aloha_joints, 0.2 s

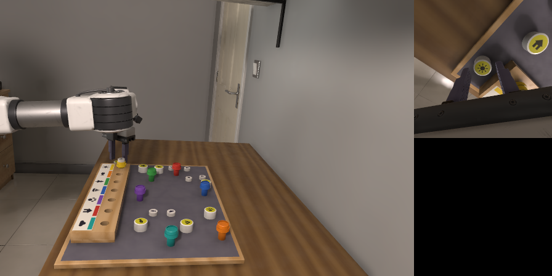R joints 25 96 -93 109 -86 85 -136, 652 235 48, 0 0 -100, 64 -76 0, 45. Torso joints 602. Base. Camera 478 -851 459, 41 87 -28, 91 -41 9
[0.436, 1.672, -1.618, 1.911, -1.493, 1.488, -2.373, 0.41, 0.602, 0.000, 0.000, 0.000]

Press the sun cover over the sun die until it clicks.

[0.435, 1.654, -1.644, 1.913, -1.520, 1.468, -2.369, 0.41, 0.602, 0.000, 0.000, 0.000]
